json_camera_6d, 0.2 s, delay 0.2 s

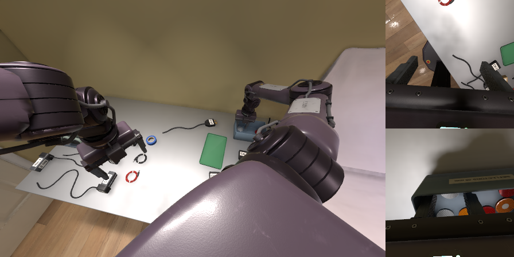R 314 -14 887, 1 63 78, 98 15 -13, 47. L -198 96 401, 0 63 78, 72 -54 44, 110. Base. Camera 1494, 0 -63 -78
{"right": {"position": [0.314, -0.014, 0.887], "rotation": [0.197, -0.763, 0.615, 0.980, 0.149, -0.128], "gripper": 0.047}, "left": {"position": [-0.198, 0.096, 0.401], "rotation": [-0.692, -0.560, 0.455, 0.722, -0.537, 0.437], "gripper": 0.110}, "base": [0.000, 0.000, 0.000]}

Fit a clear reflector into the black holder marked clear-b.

{"right": {"position": [0.314, -0.005, 0.898], "rotation": [0.197, -0.766, 0.611, 0.980, 0.156, -0.121], "gripper": 0.047}, "left": {"position": [-0.198, 0.096, 0.401], "rotation": [-0.692, -0.561, 0.454, 0.722, -0.538, 0.436], "gripper": 0.110}, "base": [0.000, 0.000, 0.000]}
